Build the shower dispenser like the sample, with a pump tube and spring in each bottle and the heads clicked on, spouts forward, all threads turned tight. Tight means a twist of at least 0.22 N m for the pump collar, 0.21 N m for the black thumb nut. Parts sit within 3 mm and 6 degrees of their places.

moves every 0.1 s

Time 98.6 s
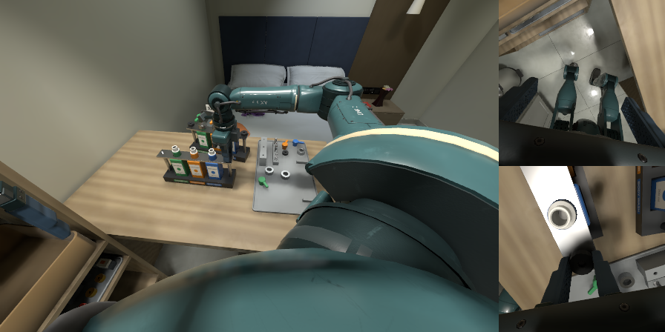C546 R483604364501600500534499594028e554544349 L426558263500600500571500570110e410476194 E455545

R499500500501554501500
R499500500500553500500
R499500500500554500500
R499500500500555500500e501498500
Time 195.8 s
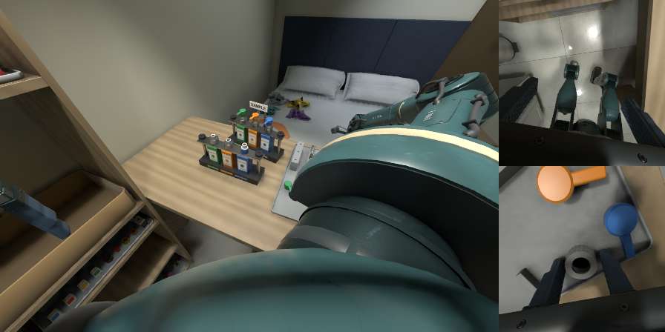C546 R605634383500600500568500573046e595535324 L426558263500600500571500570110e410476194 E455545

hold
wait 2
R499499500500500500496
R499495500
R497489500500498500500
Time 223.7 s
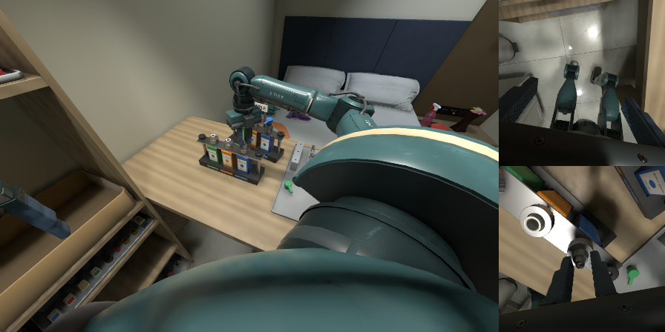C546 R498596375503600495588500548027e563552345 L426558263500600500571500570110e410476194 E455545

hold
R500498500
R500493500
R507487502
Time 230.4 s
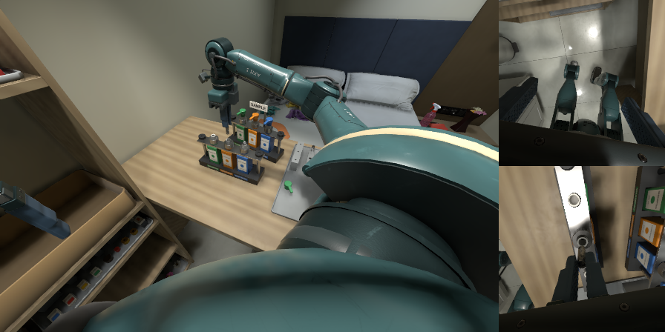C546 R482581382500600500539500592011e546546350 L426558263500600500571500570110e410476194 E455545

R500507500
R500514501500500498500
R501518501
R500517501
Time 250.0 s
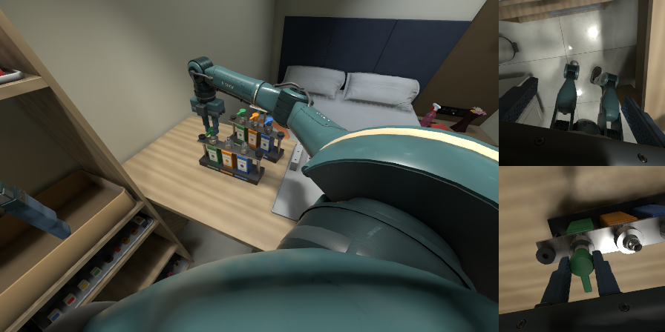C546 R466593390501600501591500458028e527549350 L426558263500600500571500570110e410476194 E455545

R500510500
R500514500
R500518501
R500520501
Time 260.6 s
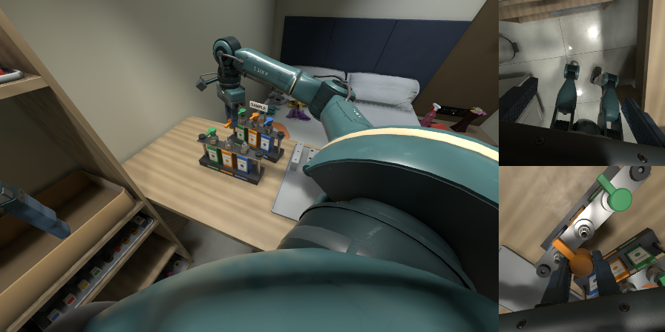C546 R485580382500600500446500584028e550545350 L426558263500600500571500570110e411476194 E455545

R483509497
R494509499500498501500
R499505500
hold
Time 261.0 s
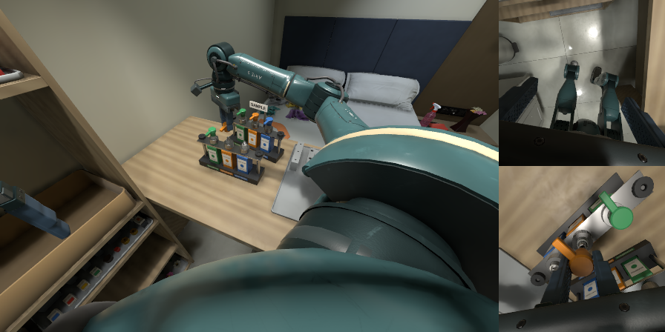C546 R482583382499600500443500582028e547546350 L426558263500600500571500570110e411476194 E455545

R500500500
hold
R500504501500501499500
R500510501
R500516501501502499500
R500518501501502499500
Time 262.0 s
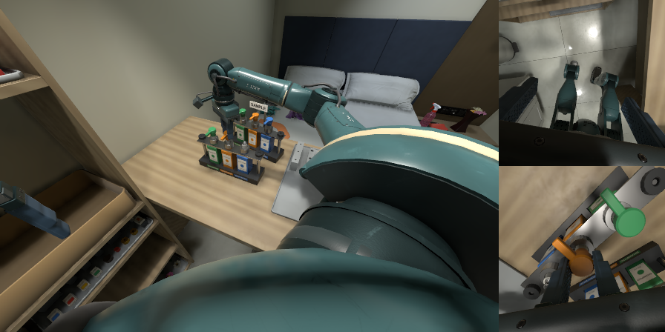C546 R482593382501600500445500583028e547549350 L426558263500600500571500570110e410476194 E455545

R500511500
R500515500
R500518500
R501520500
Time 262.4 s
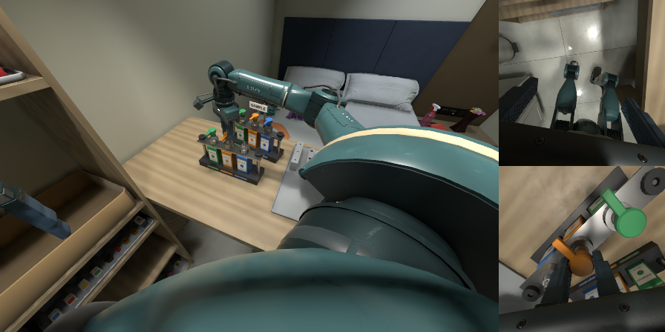C546 R481593383500600502445499583028e547550350 L426558264500600501571500570110e410476195 E455545

R501521500
hold
hold
R500513500
R500506500
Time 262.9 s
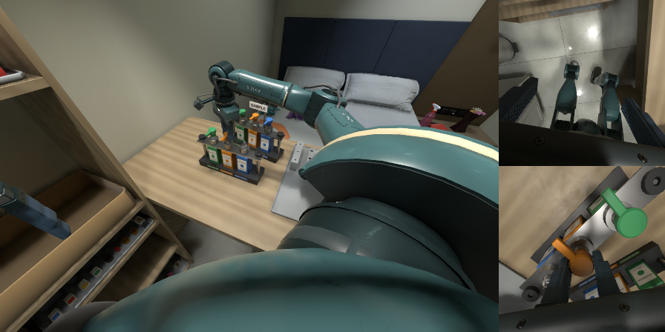C546 R482593383501600501445499584028e547550350 L426558264500600500571500570110e410476195 E455545

R500502500
R500498500
hold
R500498500
hold
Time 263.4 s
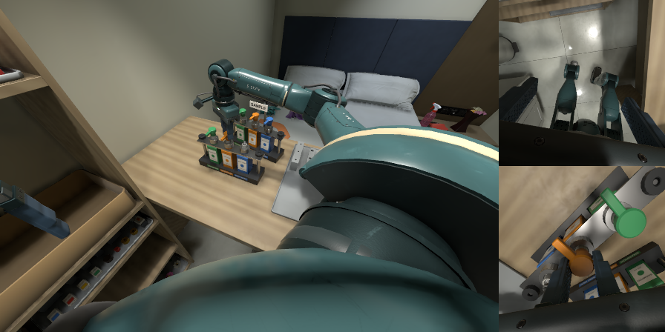C546 R482593383501600501445500583028e547549350 L426557263500600500571500570110e411476194 E455545

hold
R501498500499500500518
hold
hold
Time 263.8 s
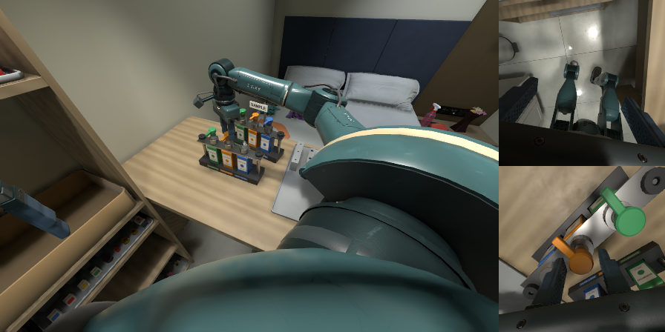C546 R482592383501600500445500583046e547549350 L426557264500600500571500570110e410476194 E455545

hold
R499498500
R500493500
R504484500500503500500
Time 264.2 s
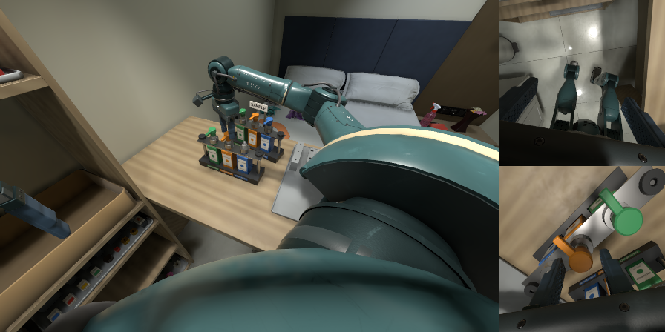C546 R482590383501600500445501584046e547549350 L426558263500600500571500570110e410476194 E455545

R512474501500507499500
R524473504500514500500
R539483506500521500500
R550495508500526500500
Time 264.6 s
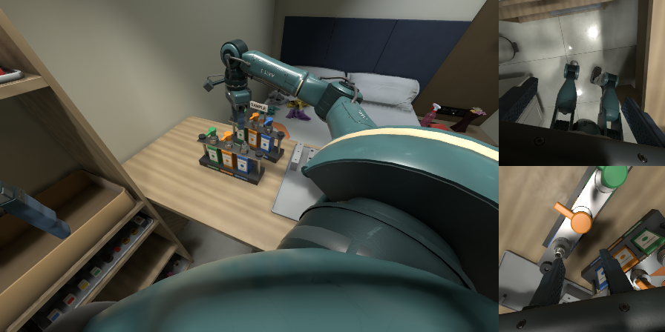C546 R495582384501600500467500594046e554545349 L426558263500600500571500570110e410476194 E455545

R552503508500529500500
R552508508499532500500
R551510508499534500500
R548511508500535500500
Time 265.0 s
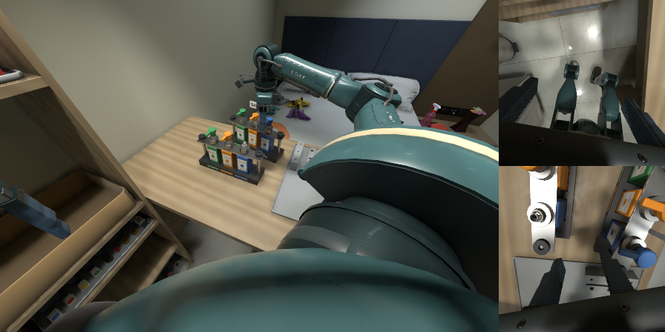C546 R517585387501600499514501599046e571544343 L426558263500600500571500570110e410476194 E455545

R546512507500535499500
R545513507499535500500
R543514507499535500500
R543514507500535500500
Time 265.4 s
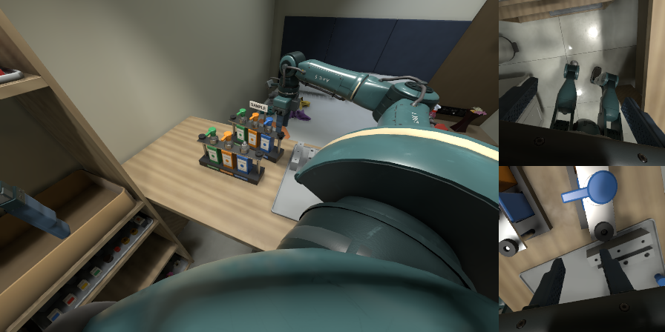C546 R536590390500600499562501578046e583541336 L426558263500600500571500570110e410476194 E455545

R541514506500535500500
R542514506500535500500
R542515507500535500500
R542515507500535500500
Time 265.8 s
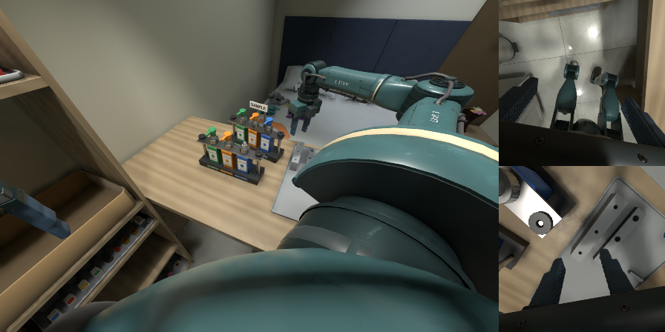C546 R554596393500600499593501537046e591538329 L426558263500600500571500570110e410476194 E455545

R542516507499535500500
R544518507499536500500
R545518507500535500500
R546519507500534499500
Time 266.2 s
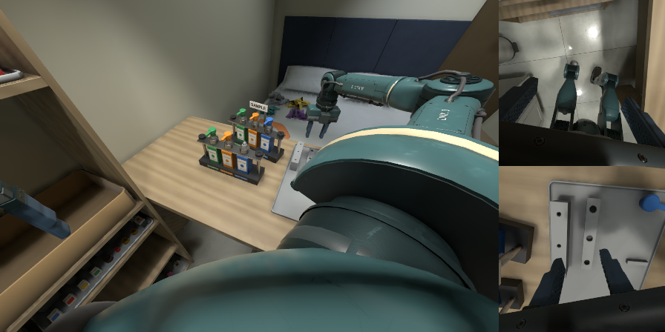C546 R573604395499600499599501485046e594535326 L426558263500600500571500570110e410476194 E455545

R547520507500533499500e503503499
R547522508500531500500
R548523508500529500500
R545523507500524499500
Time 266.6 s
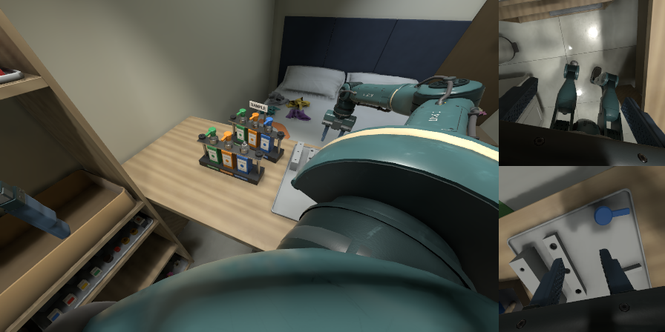C546 R591612398499600499585500447046e593537327 L426558263500600500571500570110e410476194 E455545

R540521506500519499500
R529518505500512500500
R516514503500505500500
R507510501
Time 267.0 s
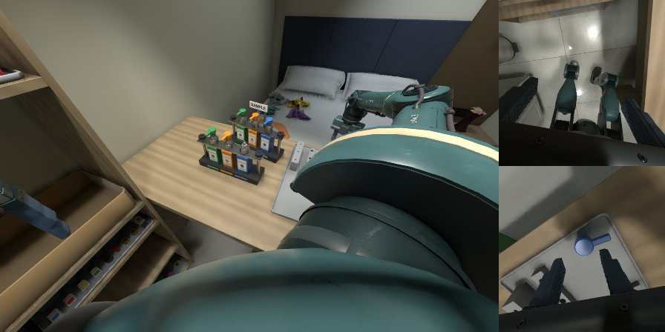C546 R603620400499600499573500432046e589541331 L426558263500600500571500570110e410476194 E455545

hold
hold
hold
R501508499501499499500
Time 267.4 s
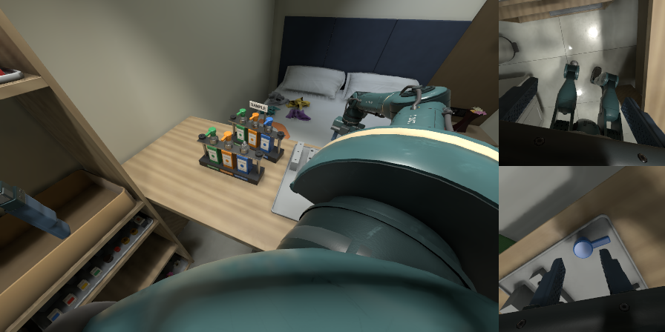C546 R604621400499600499573500432046e589542331 L426558263500600500571500570110e410476194 E455545

R502517499501497499500
R502521499
R501520500500499500500
R500517499
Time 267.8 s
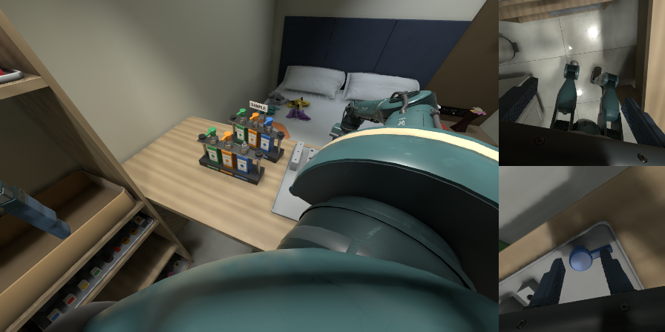C546 R606629399501600500575499434047e587545333 L426558264500600500571500570110e411476195 E455545

R498513501
R495510503
hold
hold
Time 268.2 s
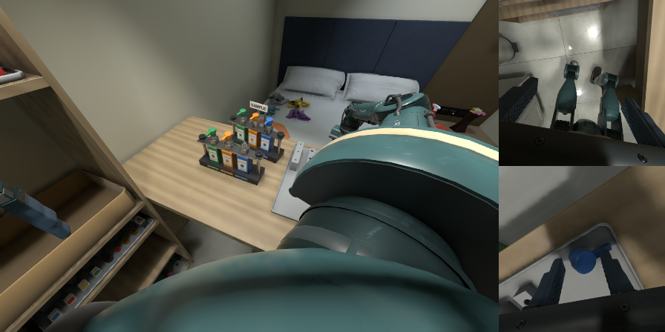C546 R606630400501600500575499434046e586546334 L426558264500600500571500570110e411476195 E455545

R497500501
R496494502
R497485502
R499477501
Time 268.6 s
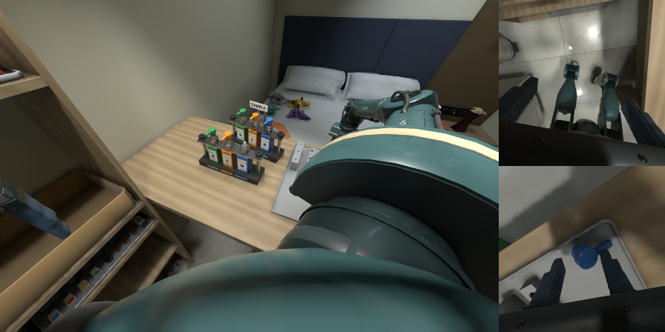C546 R604626400500600500575500434046e587544333 L426558263500600500571500570110e410476194 E455545

R500478501
R499485501
R499492500
hold
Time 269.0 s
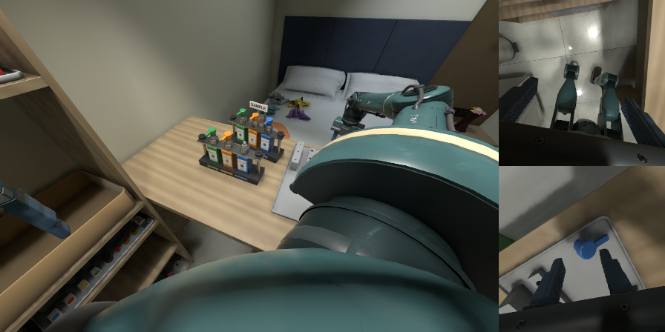C546 R604621400500600500575500434046e589541331 L426558263500600500571500570110e410476194 E455545

hold
hold
hold
hold
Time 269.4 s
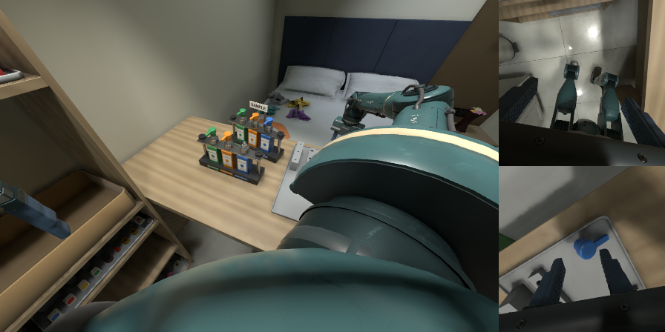C546 R604621400500600500575500434046e589541331 L426558263500600500571500570110e410476194 E455545

hold
hold
hold
hold
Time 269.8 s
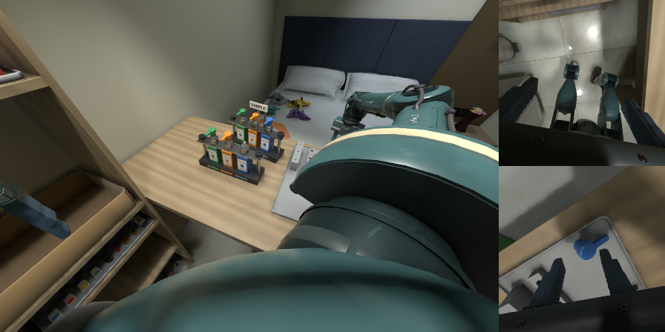C546 R604621400500600500575500434046e589541331 L426558263500600500571500570110e410476194 E455545

hold
R500497500500495500500
R500493500500488500500
R501489500500478500500
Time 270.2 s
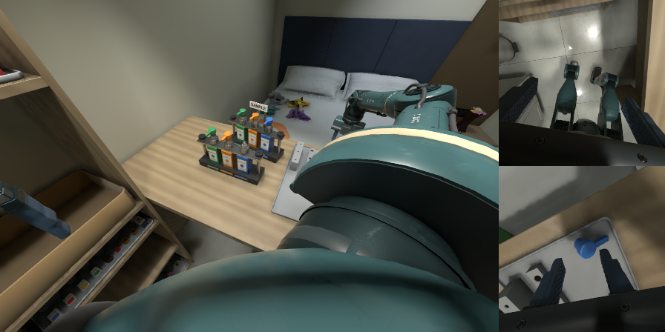C546 R604619400500600500580500440046e590541330 L426558263500600500571500570110e410476194 E455545

R502489498500470500500
R502496496500469500500
R502504496500472500500
R502510497500483500500
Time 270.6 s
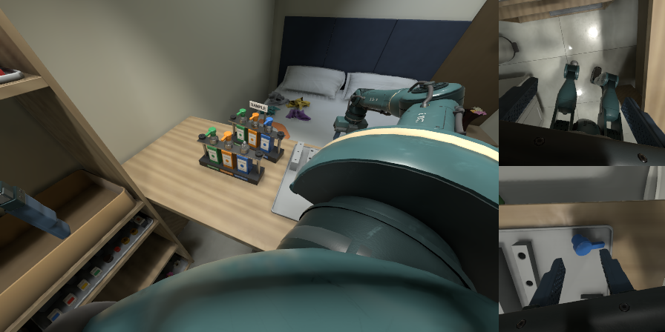C546 R605618399500600500598500482046e591539329 L426558263500600500571500570110e410476194 E455545

R501512499
R500508499500499500500
hold
R500500500
hold
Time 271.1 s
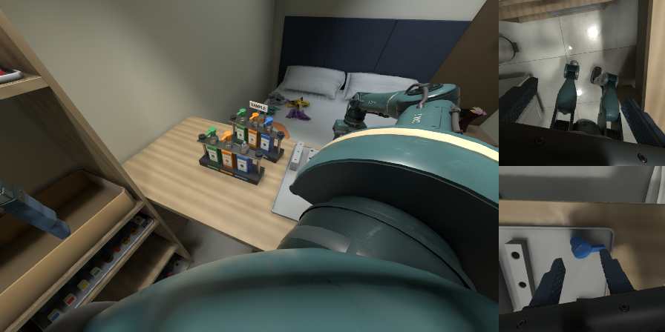C546 R605621398500600500599500484046e590540330 L426558263500600500571500570110e410476194 E455545

R500500500500499500500
R500498500500495500500
R500496500500489500500
R500493500501479500500
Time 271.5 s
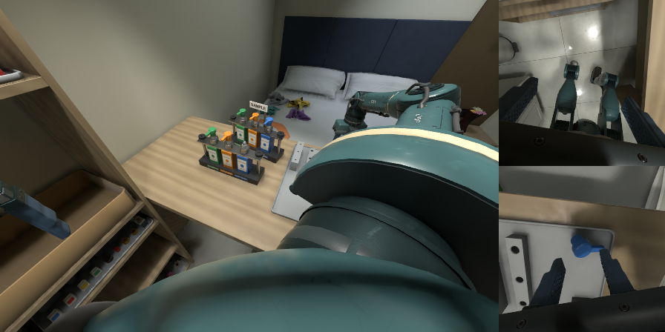C546 R605619398500600500600500496046e590540330 L426558263500600500571500570110e410476194 E455545

R500491500501470500500
R500490500501465500500
R500492501500464500500
R501499501500466500500
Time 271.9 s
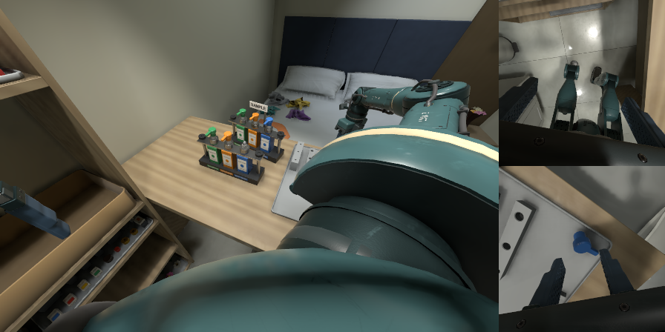C546 R605616398500600500589500546046e592539328 L426558263500600500571500570110e410476194 E455545

R500507500500471500500
R500512500500483500500
R500513500500493500500
R500509500
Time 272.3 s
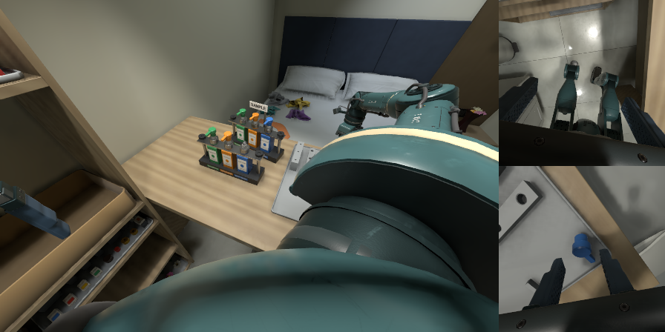C546 R605621398500600500577500564046e590540330 L426558263500600500571500570110e410476194 E455545

R500503500
hold
hold
R500508501
R499517501501499499500
